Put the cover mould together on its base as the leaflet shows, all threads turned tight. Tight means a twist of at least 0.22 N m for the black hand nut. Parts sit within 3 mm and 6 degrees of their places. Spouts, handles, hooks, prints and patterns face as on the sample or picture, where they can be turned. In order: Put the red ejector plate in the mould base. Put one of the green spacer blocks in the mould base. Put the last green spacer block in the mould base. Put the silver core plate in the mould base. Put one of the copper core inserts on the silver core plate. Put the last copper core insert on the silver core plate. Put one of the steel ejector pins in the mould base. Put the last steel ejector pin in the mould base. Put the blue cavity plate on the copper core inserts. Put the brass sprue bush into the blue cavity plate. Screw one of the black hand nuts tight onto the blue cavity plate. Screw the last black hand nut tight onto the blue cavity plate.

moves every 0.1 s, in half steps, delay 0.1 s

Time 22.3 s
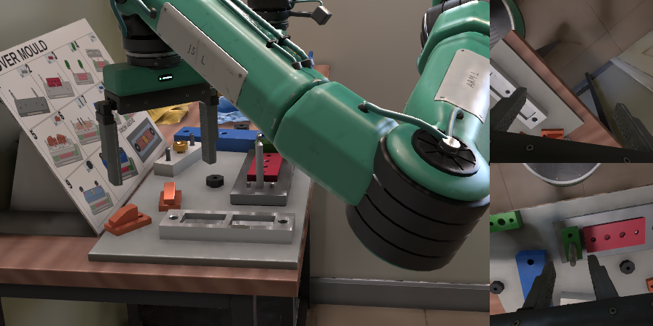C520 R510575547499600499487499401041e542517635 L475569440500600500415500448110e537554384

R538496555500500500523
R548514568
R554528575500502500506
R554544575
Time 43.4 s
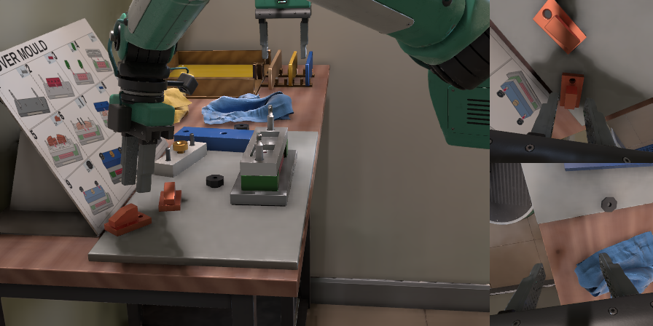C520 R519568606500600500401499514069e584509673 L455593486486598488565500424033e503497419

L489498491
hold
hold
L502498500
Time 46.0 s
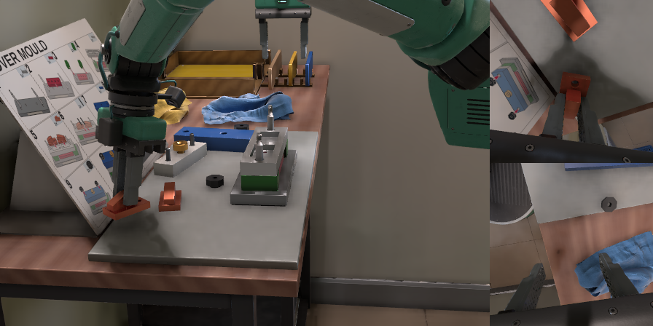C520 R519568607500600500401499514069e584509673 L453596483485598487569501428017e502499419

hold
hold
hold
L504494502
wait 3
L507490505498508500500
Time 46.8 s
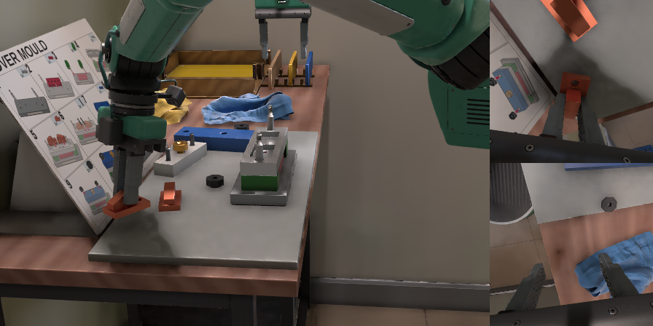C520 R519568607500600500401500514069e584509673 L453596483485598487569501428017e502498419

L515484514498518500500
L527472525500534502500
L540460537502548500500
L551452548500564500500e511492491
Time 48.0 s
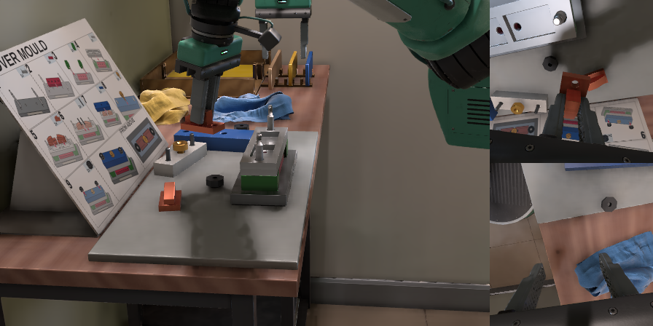C520 R519568607500600500401500514069e584509673 L483573513483598512442500419017e507491419

L569492562500586498500
L569496560500584498500
L566498558500580500500e466502550
L555498547502566500500e469506545
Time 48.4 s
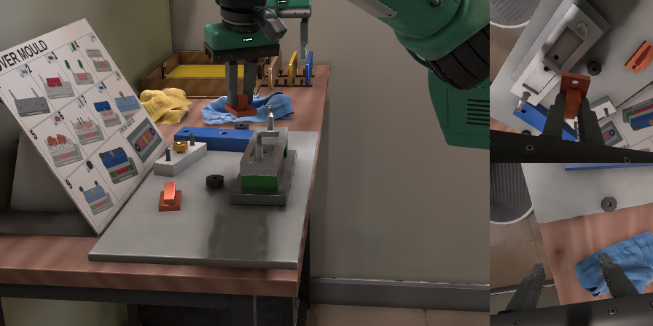C520 R519568607500600500401500514069e584509673 L497571527494598519404500471017e502488428

L542500535502552498500
L528510521500534498500
L517524512500518500500
L507542507
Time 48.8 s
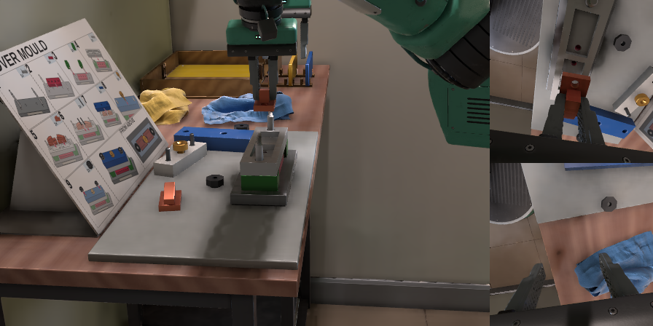C520 R519568607500600500401499514069e583509673 L507572535503598520401500512017e497489436

L504556500
L502548498
L502528498
L502510498
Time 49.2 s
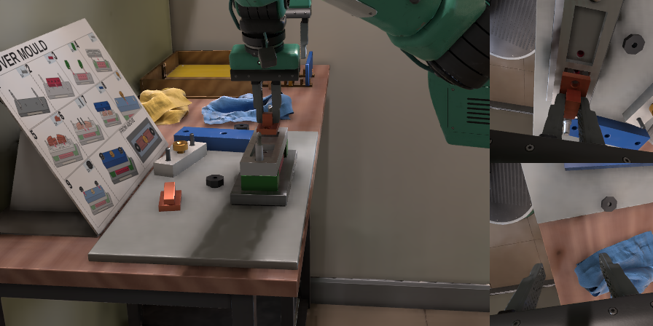C520 R519568607500600500401500514069e584509673 L507583536503598520401500515017e493491440

hold
L502498500
hold
hold
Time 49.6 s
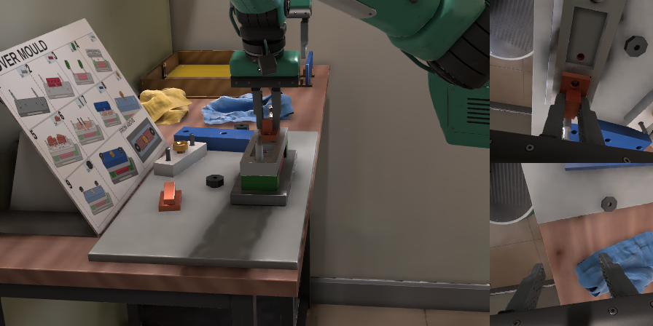C520 R519568607499600500401499514069e584509673 L508585535503598520401500514017e493492441

hold
L502496498
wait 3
L500498502
L500498504
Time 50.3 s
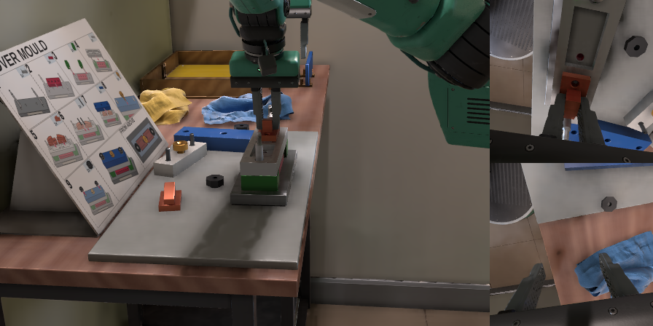C520 R519568607500600500401499514069e584509673 L507585535503598520401500514017e493492441

L500504502
L502510500e492514503
L502508500e494514503
Le498506502
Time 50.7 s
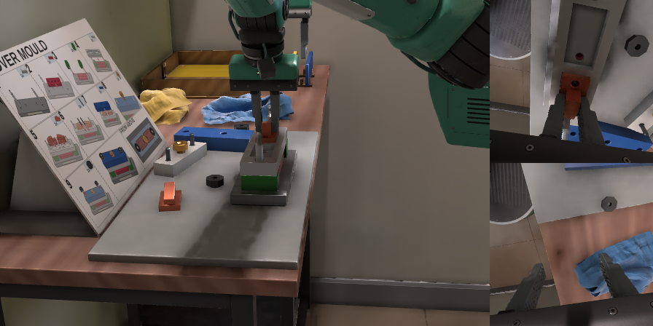C520 R519568607500600500401499514069e584509673 L507587536503598520401500514017e492493442

hold
L502498498
hold
L502504498
L502510498
L502512498
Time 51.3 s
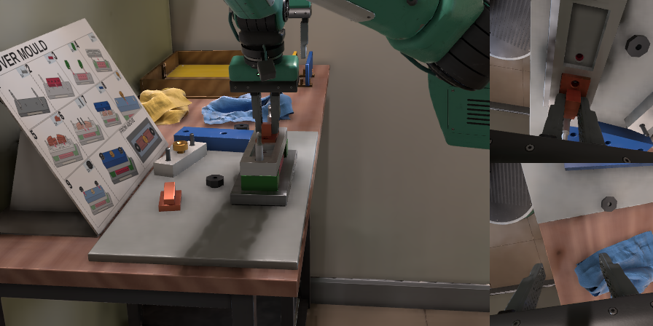C520 R519568607499600500401499514069e584509673 L507587536503598520401500514017e492494442

L502512500
L502514500
L502520500
hold
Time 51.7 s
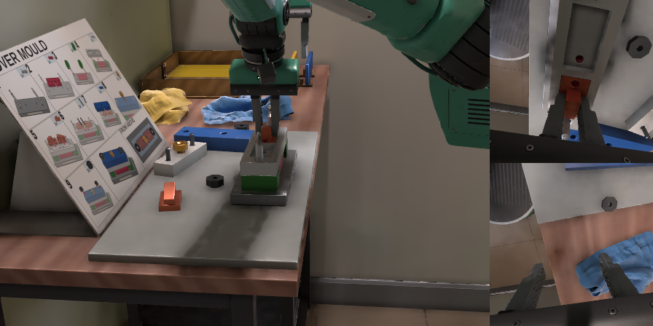C520 R519568607499600500401499514069e584509673 L507588536503598520401500514017e491494443

hold
L502510498
L502502498500500498513
L502500498
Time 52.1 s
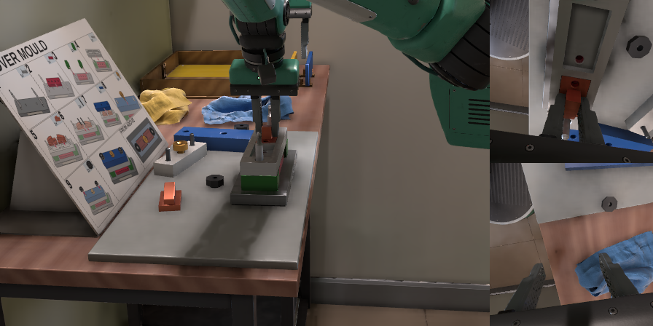C520 R519568607499600500401499514069e583509673 L507588536503598521401500514017e491494442

hold
hold
L504496500
hold
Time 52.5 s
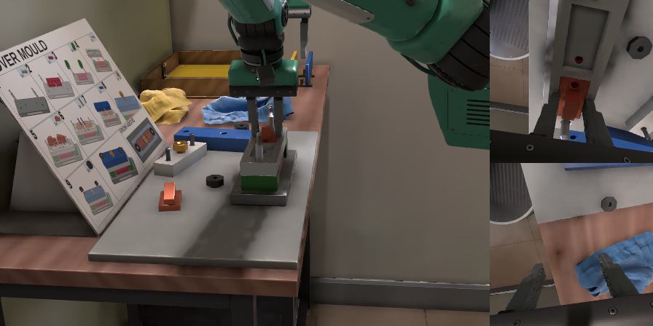C520 R519568607500600500401500514069e584509673 L507589536503598521401500515030e491494442

hold
hold
L502486500
L502474498
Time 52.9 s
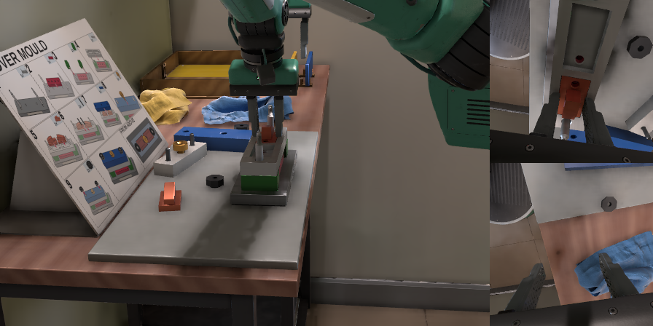C520 R519568607500600500401499514069e584509673 L507588536504598520401501514030e491494442

L500462498
L497460494498498500500
L482474484496496502500
L463494472494494501500
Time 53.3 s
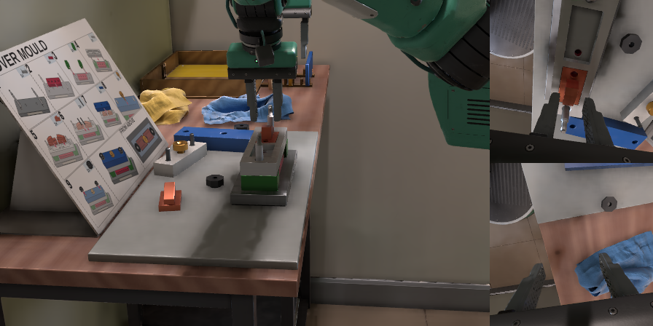C520 R519568607499600500401499514069e584509673 L506581535503598520401500514030e494491439

L445508457492492499500e502526464
L432516444490490501503
L425522439490490501500
L425526439488490501500
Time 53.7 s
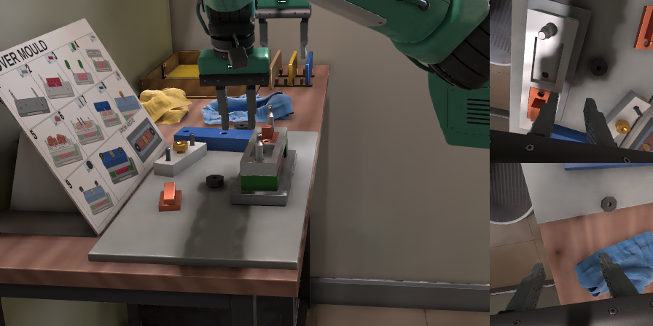C520 R519568607500600500401499514069e584509673 L493583525502599514400501507033e496495431

L426530441488488503500
L426530443488488503500
L430526444490490503500e500522486
L438522448490492503500e497520488
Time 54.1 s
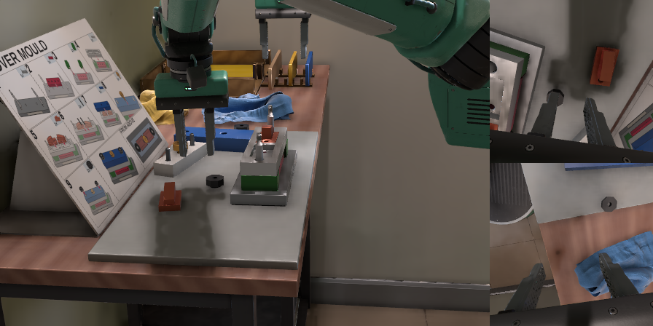C520 R519568607499600500401499514069e584509673 L476590512501600505400501499033e497500425

L454514462492492501500
L472506479
L489502491498498502500
L498500498
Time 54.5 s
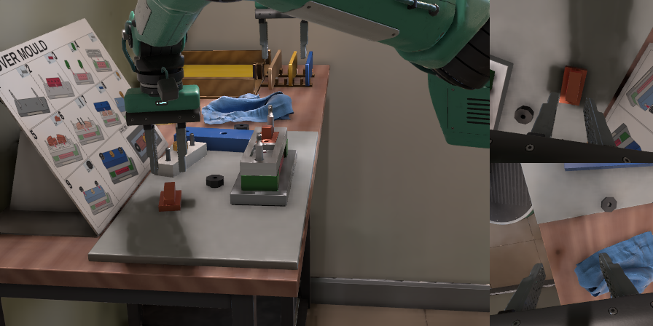C520 R519568607500600500401499514069e584509673 L467593504500600501400500494033e497503423

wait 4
L504498500
hold
hold
hold
L504508500
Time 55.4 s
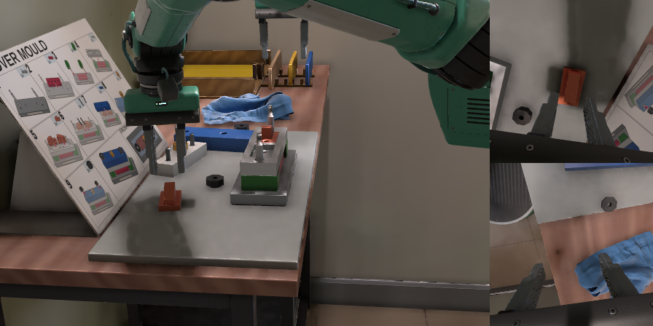C520 R519568607500600500401499514069e584509673 L467593504500600500400500494033e497503423

L504520498e494494515
L502532498e491488523
L502536500e487498523
L502534500
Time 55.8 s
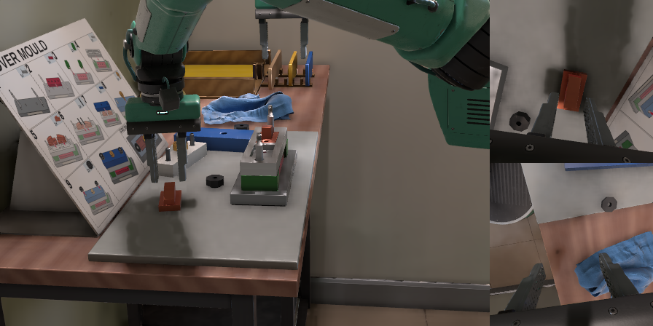C520 R519568607500600500401500514069e584509673 L467598504500600500400500494033e496501425

L502524498
L502510498
hold
hold
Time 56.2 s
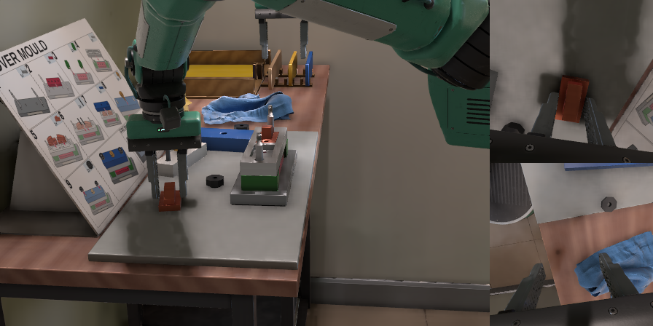C520 R519568607500600500401500514069e584509673 L467603504500600500400500494033e495503427

L502498500500502500467
hold
hold
hold
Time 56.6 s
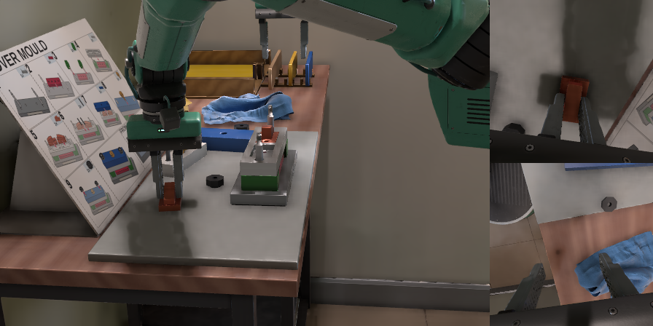C520 R519568607500600500401499514069e584509673 L467603504500600500400500495017e495503427

L502496500
L502492500
L502486500
L502478500
L504472500
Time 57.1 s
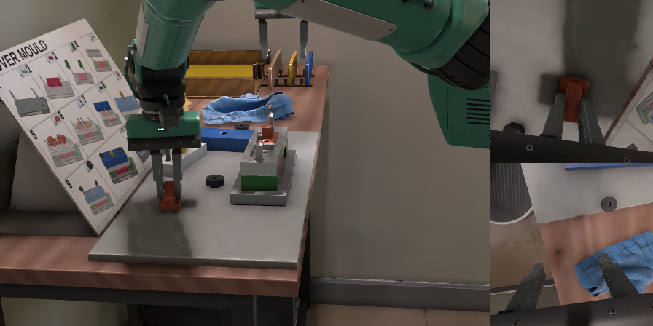C520 R519568607500600500401500514069e584509673 L467602504500600500400500495017e495502427

L502468502
L502472500
L502484500
hold
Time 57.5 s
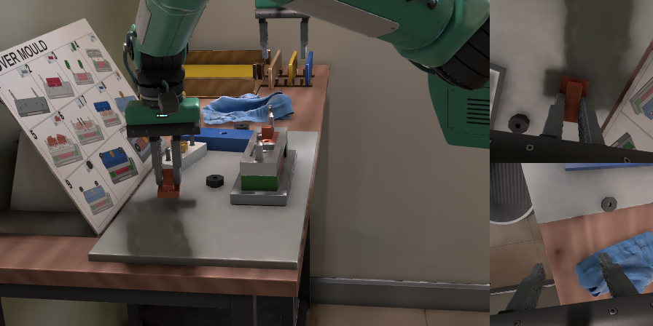C520 R519568607500600500401499514069e584509673 L467597504500600500400500495017e496501425

hold
hold
L508488501
L514476504
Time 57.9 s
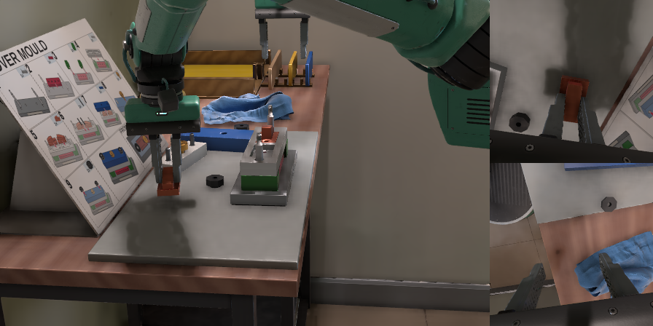C520 R519568607500600500401500514069e584509673 L467597504500600500400500495017e497500425

L529458509498504500500
L545444515498506500500
L560436521500508500500
L572432522500512500500
